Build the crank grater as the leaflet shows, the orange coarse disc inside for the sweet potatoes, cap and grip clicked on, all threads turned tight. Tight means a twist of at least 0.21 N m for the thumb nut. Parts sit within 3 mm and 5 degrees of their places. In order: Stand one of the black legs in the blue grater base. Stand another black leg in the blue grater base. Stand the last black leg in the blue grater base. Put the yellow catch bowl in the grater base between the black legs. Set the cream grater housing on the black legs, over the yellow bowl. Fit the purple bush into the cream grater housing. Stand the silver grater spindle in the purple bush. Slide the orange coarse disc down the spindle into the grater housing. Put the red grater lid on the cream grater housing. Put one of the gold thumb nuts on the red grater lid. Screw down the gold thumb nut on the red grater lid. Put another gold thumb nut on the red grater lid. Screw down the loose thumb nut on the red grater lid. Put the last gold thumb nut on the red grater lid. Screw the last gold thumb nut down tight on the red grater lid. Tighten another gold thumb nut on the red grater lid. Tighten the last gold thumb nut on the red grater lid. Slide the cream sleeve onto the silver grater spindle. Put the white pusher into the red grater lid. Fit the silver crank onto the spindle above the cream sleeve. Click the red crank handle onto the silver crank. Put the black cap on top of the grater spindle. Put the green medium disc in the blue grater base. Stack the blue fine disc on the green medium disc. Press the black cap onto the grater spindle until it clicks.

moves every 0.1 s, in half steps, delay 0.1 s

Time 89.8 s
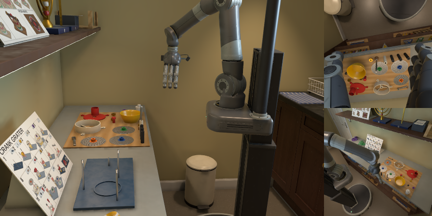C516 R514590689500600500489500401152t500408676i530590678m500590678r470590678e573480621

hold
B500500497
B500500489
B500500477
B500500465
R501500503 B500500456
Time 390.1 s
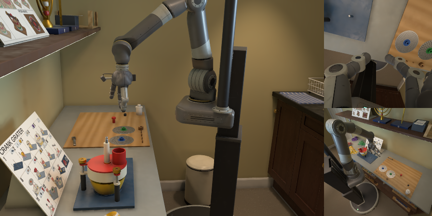C516 R453605612499600502468498595032t500471676i530624657m500526678r470625657e534481625

R505514621
R505516621500502500500
R505516621
R505516621e480504501
R505518621
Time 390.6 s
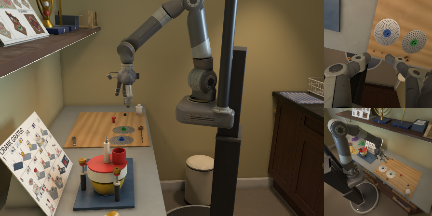C516 R454610646499600501468499595032t500471676i530624657m500526678r470625657e532481630

R505518619
R507520622
R504520623
R503520620500502500500
R505522619
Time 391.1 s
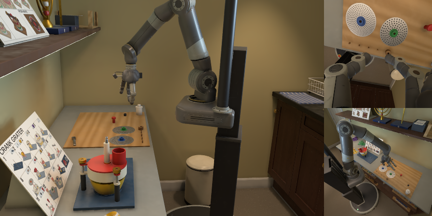C516 R456615680499600500469499595032t500471676i530624657m500526678r470625657e518485632

R507522622
R507522622
R505522619
R505524619
R505524619
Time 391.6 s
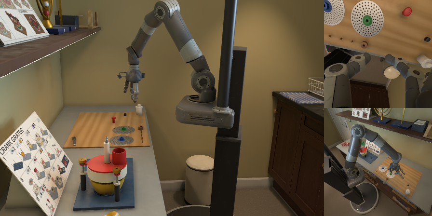C516 R457622714499600500469500595032t500471676i530624657m500526678r470625657e500494646

R505522621
R505522619500502500500e457552572
R505524619
R505526619
R505526619
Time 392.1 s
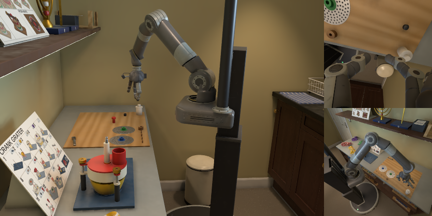C516 R459628744500600499470501595032t500471676i530624657m500526678r470625657e491506663

R504530612
R503536597
R502538571
R500538540
R498528518
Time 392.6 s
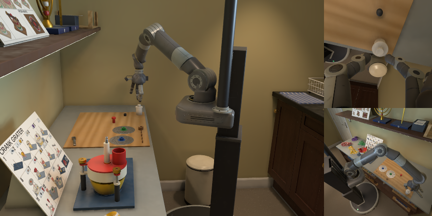C516 R460639771500600499470501595032t500471676i530624657m500526678r470625657e487525687

R496512505
hold
R501498498
hold
hold
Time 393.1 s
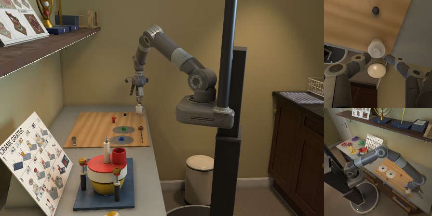C516 R460641771500600500470500595032t500471676i530624657m500526678r470625657e487526687

hold
R499498497
hold
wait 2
R500512500
R503522499
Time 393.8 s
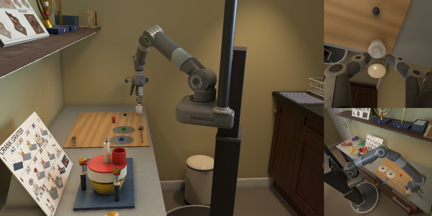C516 R460641771500600500470500595032t500471676i530624657m500526678r470625657e487526687

R503530499
R503530499
R503524499
R500512500
hold
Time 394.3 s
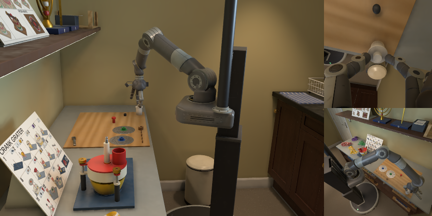C516 R460648771500600500470500595032t500471676i530624657m500526678r470625657e486529689

R500500500
Rt500504500m500495500
Rt500505500
Rt500505500m500495500
Rt500501500m500498500
Rt500505498i500498502m500491497r500498502
Ri500495505r500494505
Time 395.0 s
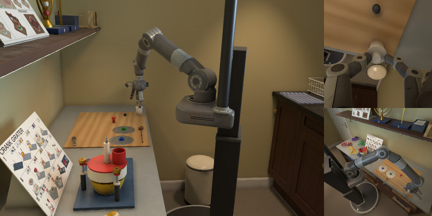C516 R460648771499600500470500595026t500474676i530624657m500524679r470625657e486529689

Ri500493506r500493506
R500496500i500495504r500494505
R500488500r500495504
R500478500t500504499i500497502m500494498
R500472500t500505499i500496503m500493498r500497502
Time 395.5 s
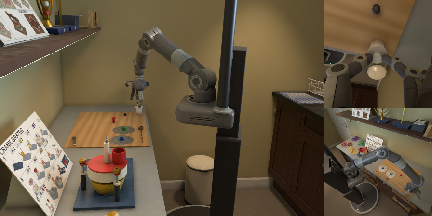C516 R460646771499600500470500595019t500476675i530617663m500518677r470616664e486528688

R500476500t500506499i500495504m500492498r500497502
R500486500t500506498i500495504m500491497r500496503
R500494500498500499500t500507498m500489496r500495503
Rt500508498i500498501m500488496r500495503
Rt500509497m500487495r500496503
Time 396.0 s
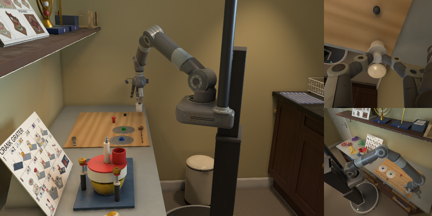C516 R460642771500600500470500595017t500477675i530611668m500518677r470610668e487526688

Rt500510497i500498501m500486495r500496503
R501496498t500511496i500495503m500484494r500495503
R500484489i500494503m500483493r500498501
R501470475t500512496i500494503m500482493r500498501
R500460449i500494503m500481492r500497502e499456451
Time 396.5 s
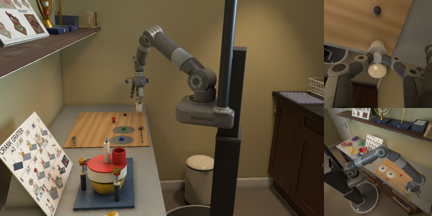C516 R460639769500600500470500595016t500478675i530605671m500518677r470605672e488523685

R498460423t500513495i500494503m500480492r500496502
R500464402t500514495i500494503m500479491r500496502
R501466387
R500468383i500497502r500496502
R499470380
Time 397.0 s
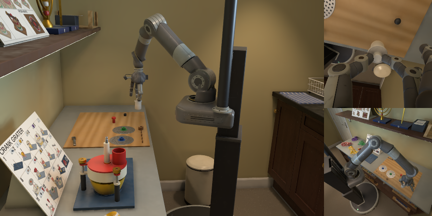C516 R460629744499600500470499595016t500478675i530597675m500517677r470600674e491505664

R501472381499498497500
R501474381i500498501r500497501
R499474380
R498474382
R498474382
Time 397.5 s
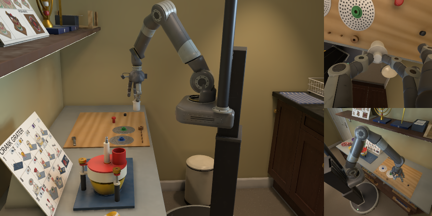C516 R460622711499600501469499595016t500479675i530595676m500517677r470595676e505491643

R499474380498498499500
R501476381
R501476381
R498478382
R498478382
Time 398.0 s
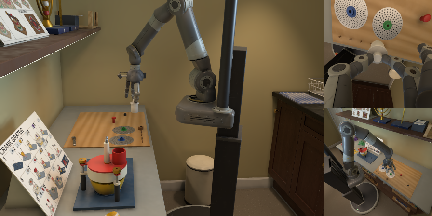C516 R460615678499600501468499595016t500479675i530595676m500517677r470595676e525483633

R498478382
R501478381500498500500
R501480381
R498480382
R499482380
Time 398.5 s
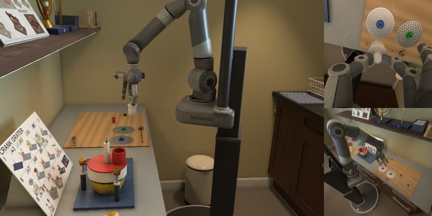C516 R460609645499600501467498595016t500479675i530595676m500517677r470595676e539480634

R499482380
R501484381
R499484380498498499500
R499484380
R499486380
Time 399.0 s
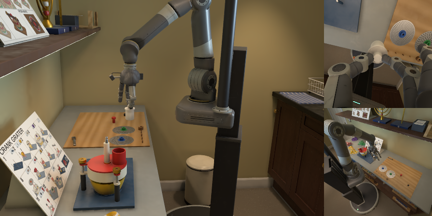C516 R460604612499600502467498594016t500479675i530595676m500517677r470595676e539480630

R499486380
R499486380
R499486380497498501500e486508452
R501488381
R502486379
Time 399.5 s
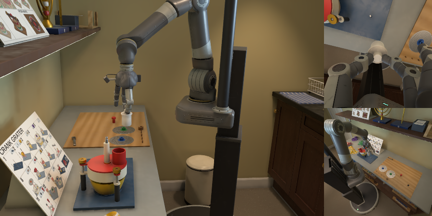C516 R460601578499600501466498594016t500479675i530595676m500517677r470595676e535482617

R499486380
R498488382
R498488382
R499490380498498499500
R500494383
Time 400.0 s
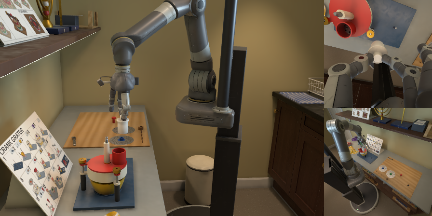C516 R460597544499600501466499594016t500479675i530595676m500517677r470595676e528488600

R499502397
R500512417
R500522447e494524457
R500528472e499516474
R499518491
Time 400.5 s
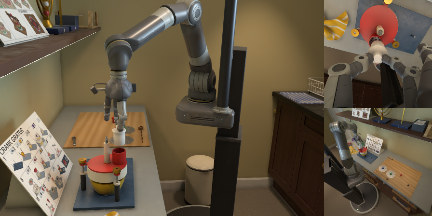C516 R460600521500600501465499594016t500479675i530595676m500517677r470595676e525496586

hold
hold
hold
hold
hold
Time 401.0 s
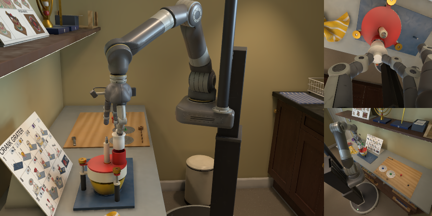C516 R460602521499600500465499594016t500479675i530595676m500517677r470595676e524496586

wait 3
R499504502
R501508503
R501512503
R499512502
R500512500
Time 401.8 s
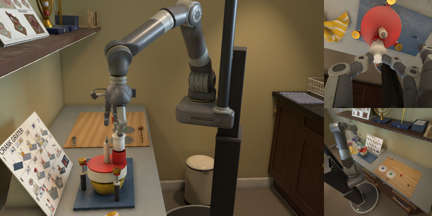C516 R460604521499600501465499594016t500479675i530595676m500517677r470595676e524496586

R500510500
R500508500
hold
R500502500
hold
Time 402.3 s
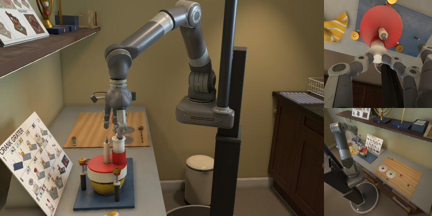C516 R460606521499600500465499594016t500479675i530595676m500517677r470595676e524497585

hold
hold
R499510502
R499522502
R500538500
R500546500501500503500
